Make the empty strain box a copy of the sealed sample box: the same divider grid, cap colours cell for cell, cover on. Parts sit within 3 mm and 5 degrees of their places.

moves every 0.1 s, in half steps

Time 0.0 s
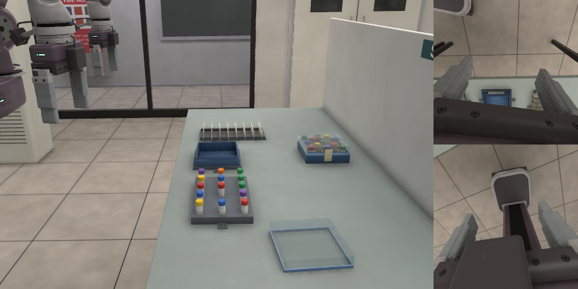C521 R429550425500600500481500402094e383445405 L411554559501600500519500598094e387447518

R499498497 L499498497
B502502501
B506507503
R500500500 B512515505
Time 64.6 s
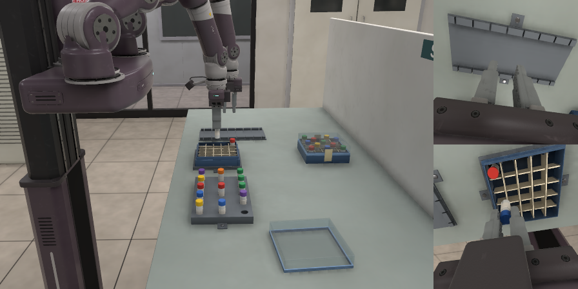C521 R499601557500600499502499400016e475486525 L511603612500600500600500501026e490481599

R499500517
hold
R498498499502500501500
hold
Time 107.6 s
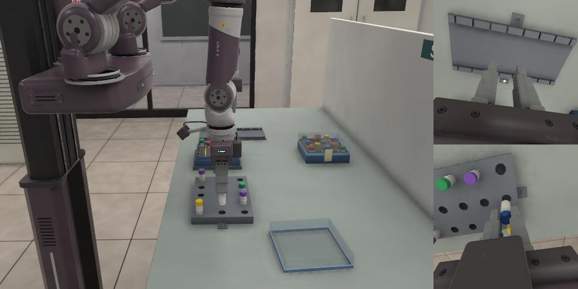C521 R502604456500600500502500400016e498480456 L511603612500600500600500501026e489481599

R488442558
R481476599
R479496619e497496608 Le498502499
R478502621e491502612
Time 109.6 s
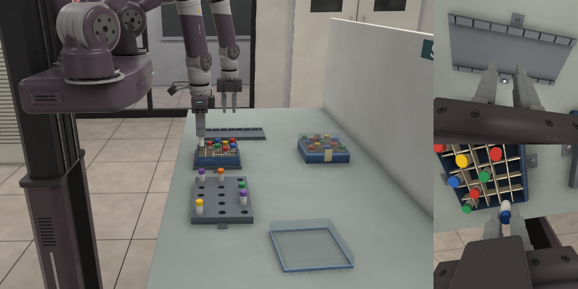C521 R486601540500600500502500400016e472479520 L511603612500600500600500501026e490481599

R498532499
R498538499
R497538497
R497536497
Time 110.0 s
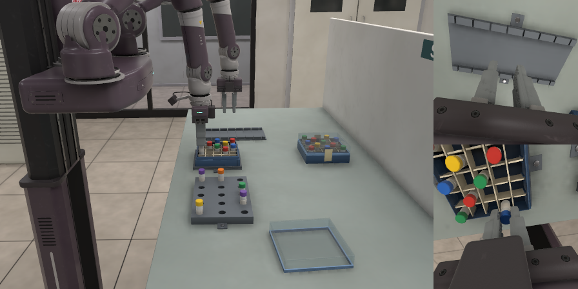C521 R486610540500600499502499400016e473486523 L511603612500600500600500501026e490481599

R499532497
R499526497
R498518499
R498508499
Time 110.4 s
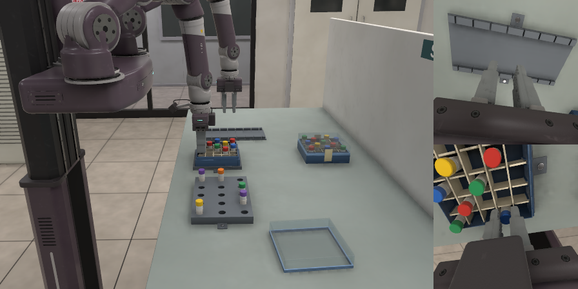C521 R486615540500600500502500400016e474491524 L511603612500600500600500501026e490481599

hold
hold
R497502497500500500515
R497502497500500500513
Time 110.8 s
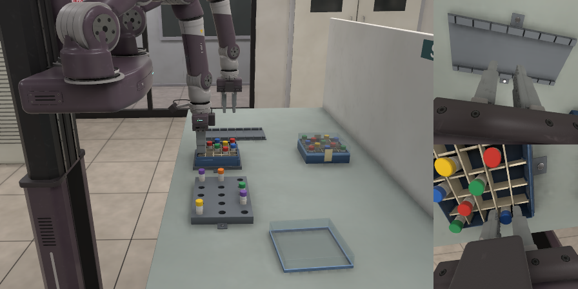C521 R486615540500600500502500400031e474491524 L511603612500600500600500501026e490481599

hold
R498498499
R498486499
R499462497
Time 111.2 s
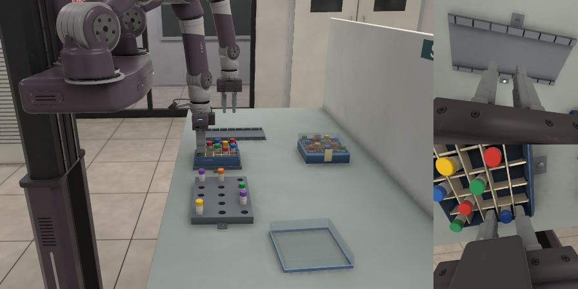C521 R486614540500600500502500400029e474491524 L511603612500600500600500501026e490481599

R508454477
R526464441
R539480410
R546492394
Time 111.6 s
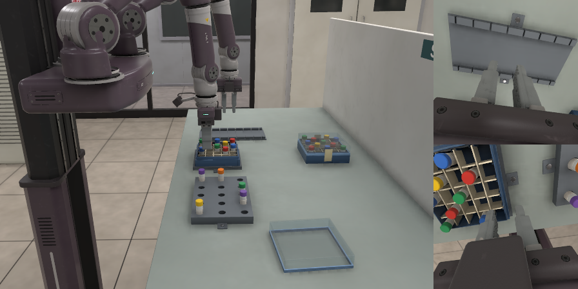C521 R493607526500600500502500400029e479483516 L511603612500600500600500501026e490481599

R548498390
R549500388
R549500388
R547498387
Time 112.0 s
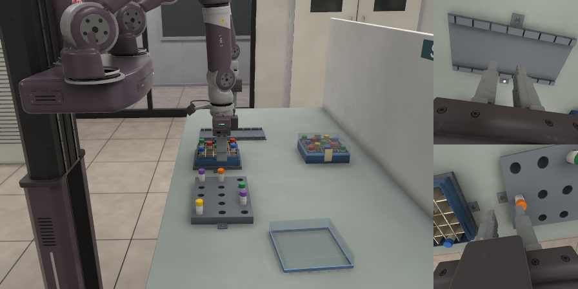C521 R504607503500600500502500400029e491482499 L511603612500600500600500501026e490481599

R549498388
R550500386
R544508399
R531524424
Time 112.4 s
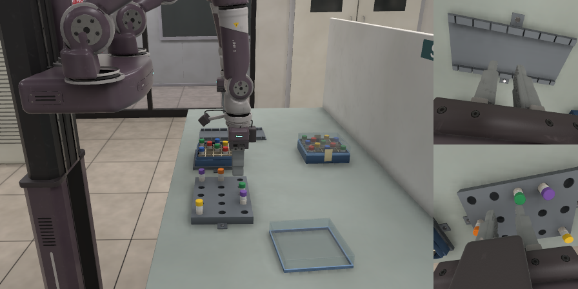C521 R514609481499600501502501400029e499483480 L511603612500600500600500501026e490481599

R518534453
R507538479
R501530494
hold
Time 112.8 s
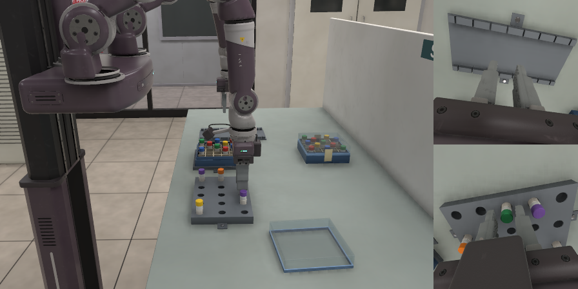C521 R515615477499600500502500400029e502490476 L511603612500600500600500501026e490481599

R498502499501502498500
R498498499
hold
hold
R497500497
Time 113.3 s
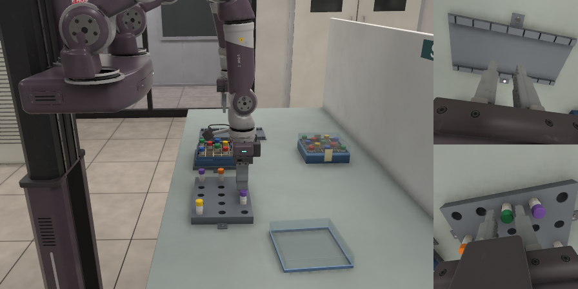C521 R515616478500600500501500400029e502490476 L511603612500600500600500501026e490481599

R498500495500500500471
hold
hold
hold
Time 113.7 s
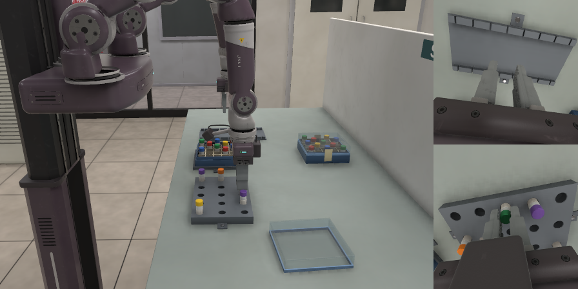C521 R515616477500600500501500400016e502490475 L511603612500600500600500501026e490481599

R498494499
R498476499
R498454499
R497430501
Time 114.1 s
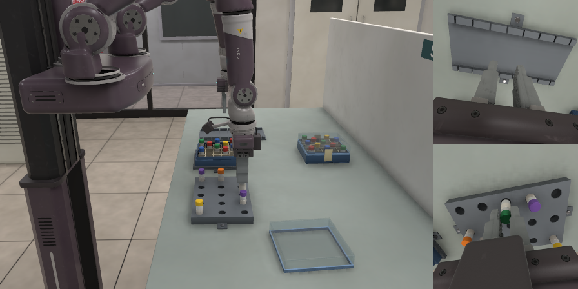C521 R515609477500600500501500400016e501486475 L511603612500600500600500501026e490481599

R497420512
R495442552
R494474593
R494494615
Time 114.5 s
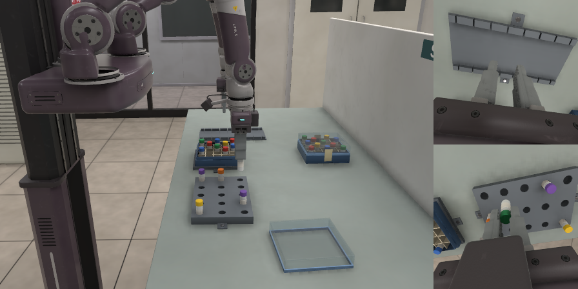C521 R515599488500600499501499400016e495475483 L511603612500600500600500501026e490481599

R494502619
R492504619
R490504618
R491504616
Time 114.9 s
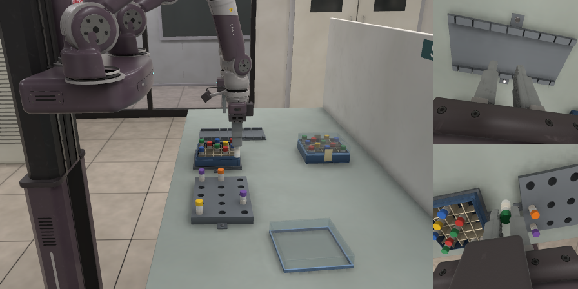C521 R514600513500600499501499400016e490479500 L511603612500600500600500501026e490481599

R491504610
R492502588
R493502560
R495500531
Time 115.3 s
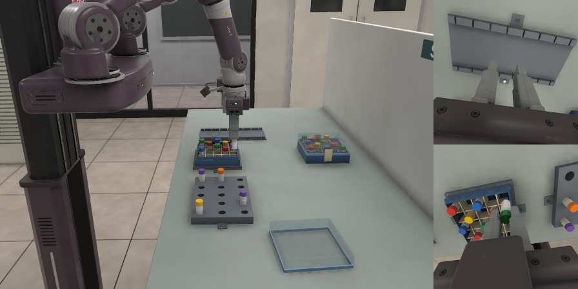C521 R512601533500600499501499400016e486483511 L511603612500600500600500501026e490481599

R499500508
hold
hold
R496498498500498500500
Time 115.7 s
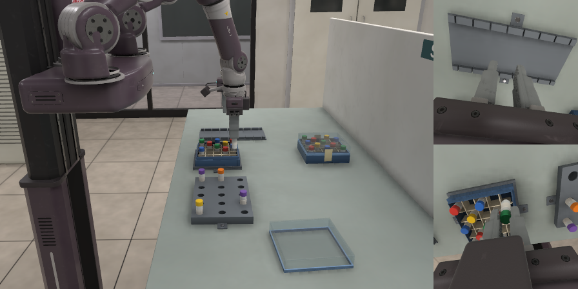C521 R512601534500600500501500400016e485483511 L511603612500600500600500501026e490481599

hold
R498508499
R499524497
R497534497
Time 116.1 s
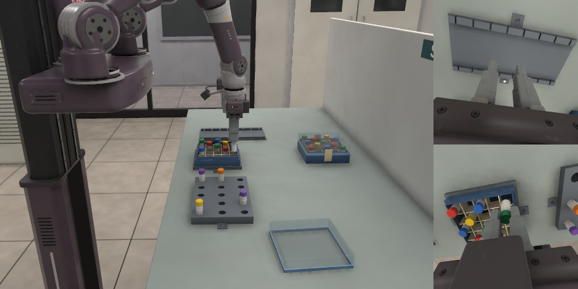C521 R512604534500600500502500400016e486486512 L511603612500600500600500501026e490481599

R497540497
R499538497
R498534499
R498530499
